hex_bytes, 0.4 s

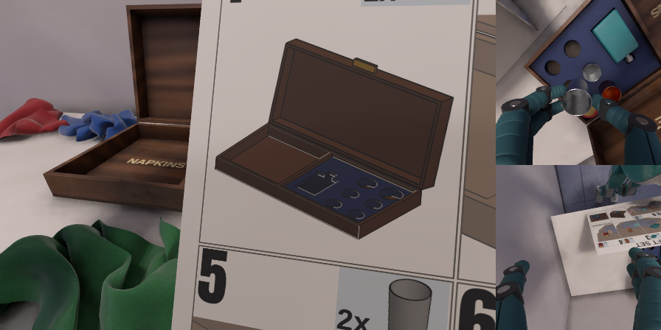R 436 -270 -15, 0 100 0, -95 0 30, 126, tips 0 -75 146, 12 74 147, -12 74 147. L 97 57 315, -1 100 -1, -57 1 82, 30, tips 0 23 145, 12 -23 146, -12 -24 146. Base. Head 17 29. Camera 205, 0 48 88, 100 0 0

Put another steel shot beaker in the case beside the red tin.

8008008008008008000008008008008008008008008008006CE747994800800800E15800800800800800800800800800800800800800800
